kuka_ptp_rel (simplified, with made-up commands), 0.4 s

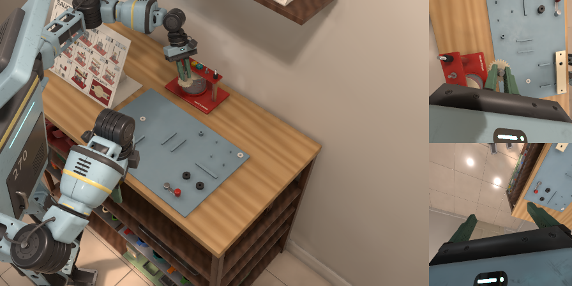R joints 110 25 -69 94 -76 115 -106, 418 -111 398, 0 1 -100, 0 100 1, 110. L joints 91 79 -82 82 108 -75 128, 462 515 202, 25 -34 -91, -79 -61 1, 15. Torso joints 514. Base. Camera 707 -811 1450, -6 63 -77, 99 15 5

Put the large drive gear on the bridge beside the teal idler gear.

R: PTP_REL {A1 -0.15, A2 -0.02, A3 -0.07, A4 -0.10, A5 -0.08, A6 -0.05, A7 -0.11}
L: PTP_REL {A1 1.67, A2 -4.17, A3 2.28, A4 -18.97, A5 -2.03, A6 -3.32, A7 0.37}
L: GRIP(8.4)
